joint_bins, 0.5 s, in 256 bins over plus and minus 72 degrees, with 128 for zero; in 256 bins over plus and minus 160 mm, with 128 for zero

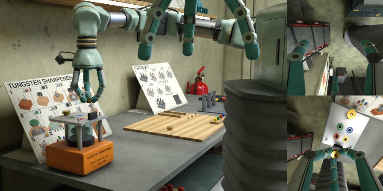R joints 101 23 -99 72 -114 107 -34, 597 -144 230, 0 0 -100, -67 -74 0, 18, tips 0 -16 145, 13 12 146, -17 5 146. L joints -10 125 28 117 -86 105 -86, 346 359 386, 0 0 -100, 0 -100 0, 142, tips 0 82 147, 71 -41 147, -71 -41 147. Torso joints 443. Base. Camera 411 849 397, 2 -99 -16, -100 -2 0

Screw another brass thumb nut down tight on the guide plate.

130 118 123 113 134 126 73 4 128 128 128 128 128 128 128 128 128 128 128 128 128 128 128 128 255 128 128 128 128 128 128 128 128 128 128 128 128 128
